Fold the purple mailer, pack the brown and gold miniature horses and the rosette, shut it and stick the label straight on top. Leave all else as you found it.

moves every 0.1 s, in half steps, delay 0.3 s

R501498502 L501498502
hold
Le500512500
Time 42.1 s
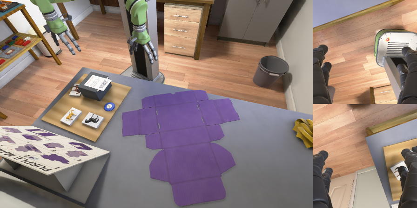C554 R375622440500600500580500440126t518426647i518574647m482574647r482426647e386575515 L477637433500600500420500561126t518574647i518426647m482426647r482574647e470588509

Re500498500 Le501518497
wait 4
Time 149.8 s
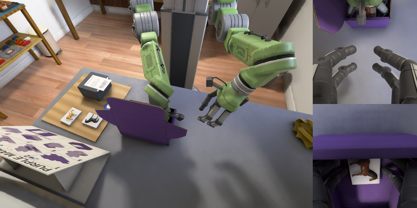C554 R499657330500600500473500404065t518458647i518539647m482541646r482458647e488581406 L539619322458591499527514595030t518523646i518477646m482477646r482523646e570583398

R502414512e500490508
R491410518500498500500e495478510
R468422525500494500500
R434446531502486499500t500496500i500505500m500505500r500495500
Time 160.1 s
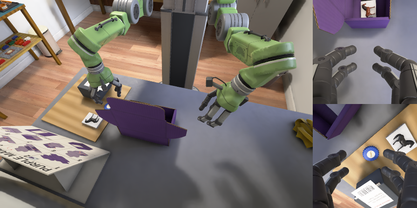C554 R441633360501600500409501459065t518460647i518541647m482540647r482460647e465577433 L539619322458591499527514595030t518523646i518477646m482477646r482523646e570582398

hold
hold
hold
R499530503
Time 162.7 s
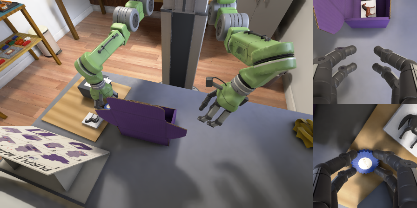C554 R436656362500600500403500475025t519480646i518522646m482525647r482476646e464587434 L539619322458591499527514595030t518523646i518477646m482477646r482523646e570582398

R501482504
R501458504
R502436499i500494498r500508498
R502424499t499504498m500491497r500509497
R504416499t499504499
R502422499
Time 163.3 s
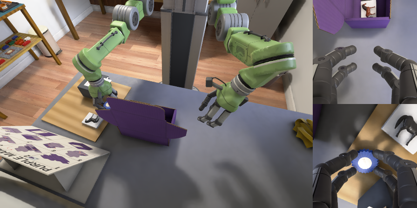C554 R436651362500600500403500475025t519481646i518522646m482524646r482475646e464586434 L539619322458591499527514595030t518523646i518477646m482477646r482523646e570582398

R500450500t500503499i500494498r500508498
R500480500
hold
hold
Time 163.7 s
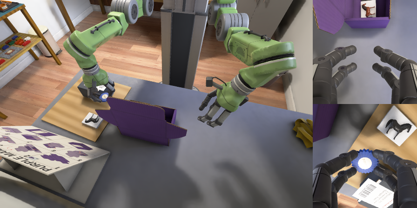C554 R436634361500600499403500475025t519481646i518521646m482524646r482476646e464578434 L539619322458591499527514595030t518523646i518477646m482477646r482523646e570582398

hold
hold
R520496490500468500500
R540494475500434500500
R551492467500420500500
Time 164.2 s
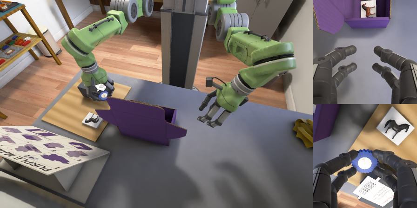C554 R436634361500600500403500475025t519480646i518521646m482524646r482475646e464577434 L539619322458591499527514595030t518523646i518477646m482477646r482523646e570582398

R552492467500420500500
R561494466498428501500
R571496465498436501500
R583498463500450500500
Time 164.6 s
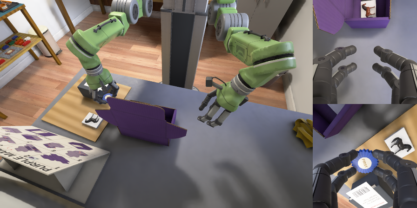C554 R443633357500600500419500441025t519480646i518521646m482524646r482475646e466577430 L539619322458591499527514595030t518523646i518477646m482477646r482523646e570582398

R597500461499460498500
R608502458499472498500
R616504455499480498500
R604514459498486501500
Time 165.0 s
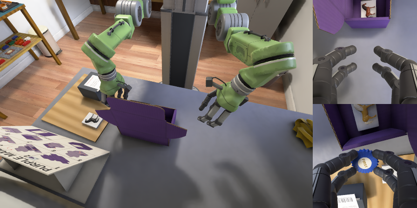C554 R458632349500600500454500411025t519480646i518521646m482524646r482475646e470577425 L539619322458591499527514595030t518523646i518477646m482477646r482523646e570582398

R583528465498488501500
R545550475
R512566484
R496566493t499503499i501494498m501491498r501509497
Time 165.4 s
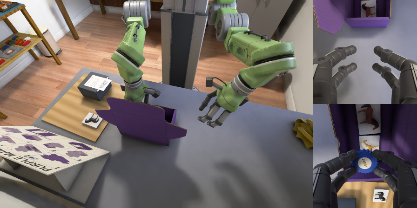C554 R481634339500600501470500405025t519480646i518521646m482524646r482475646e479576417 L539619322458591499527514595030t518523646i518477646m482477646r482523646e570582398

R493552498
R494540500
R497532503t500502499i501496498m501493498r501507498
R499518503t500501500i500499500m500498500r500502500
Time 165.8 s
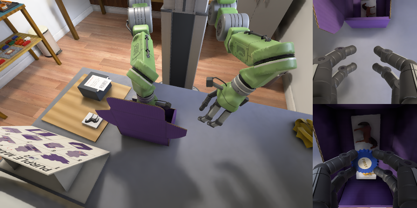C554 R487646335499600501473501404025t519480646i518521646m482524646r482475646e482580412 L539619322458591499527514595030t518523646i518477646m482477646r482523646e570582398

R499506503t500499500i500501500m500501500r500499500
Rr500499500
Rt500498500i500502500m500502500r500498500
Rt500494500i500504500m500504500r500496500
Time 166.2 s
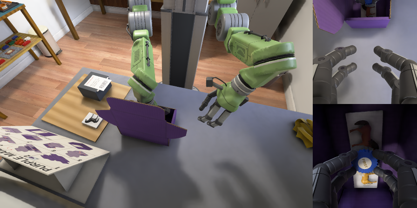C554 R486653335500600500473500404025t519480646i518521646m482524646r482475646e482583412 L539619322458591499527514595030t518523646i518477646m482477646r482523646e570582398

Rt500489500i500510500m500510500r500491500
Rm500507500r500494500
Rt500494500m500504500
hold
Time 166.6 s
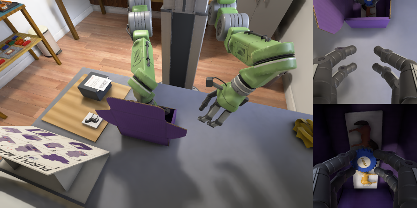C554 R486653335500600500473500404031t519477646i518524646m482526646r482473646e482583412 L539619322458591499527514595030t518523646i518477646m482477646r482523646e570582398

hold
hold
hold
hold
R497498503
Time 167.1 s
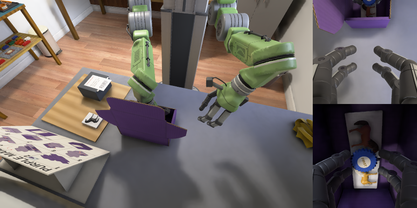C554 R486653335500600500473500404049t519467646i518532646m482533646r482467646e482583412 L539619322458591499527514595030t518523646i518477646m482477646r482523646e570582398

hold
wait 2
R500466506e499498503 L484450497515502522500e499498496
R500434508 L470404491528504543500
R500412513500496500500e500488508 L460396481528504543500
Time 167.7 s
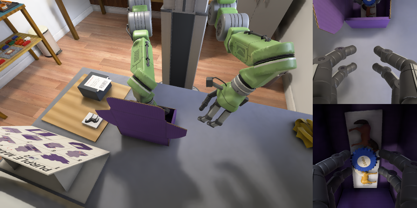C554 R486653335500600500473500404049t519467646i518532646m482533646r482467646e481583412 L539619322458591499527514595030t518523646i518477646m482477646r482523646e570582398

R497410518499488503500t500502500i500498500m500498500r500503500e501488510 L451416478523502533500e502442439
R486436521496470508500t500507500i500493500m500492500r500508500e500490506 L440442477515502520500e489476445
R474466523494450514500t500501500i500498500m500498500r500502500e500492508 L435454474509502514500e479490448
R465488523493436517500t500504500i500493499m500493499r500508499e500498513 L433460475507500510500e477488453
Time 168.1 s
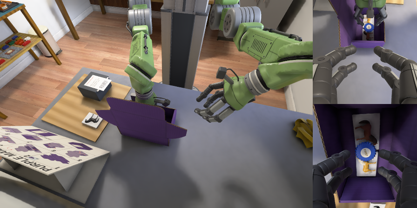C554 R486639336500600499475499403049t519467646i518532646m482533646r482467646e481581414 L532603319437576514526505596030t518523646i518477646m482477646r482523646e572573388

R464496524489430518500i500497500m500497500r500504500 L433460473507500508500
R462498525489430518500t500504501i500497501m500496501r500505500 L433460473505500509500
R462500525489430518500t500504501i500497501m500497501 L438464476505498509500
R462498520490430520500t500502500i500497500m500497500r500503500e493522525 L462478485e483492474
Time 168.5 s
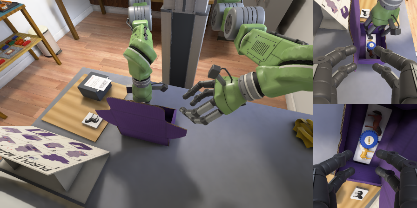C554 R480633340491599493512494401038t519472646i518526646m482527646r482474646e481581420 L519593314430568521527499596030t518523646i518477646m482477646r482523646e568568378

R461500523490428520500t500506499i500491498m500491498r500509498 L486492496
R461498523490428520500t500501500i500499500m500499500r500499500
R462498525489430518500r500497501
R460498521489430518500
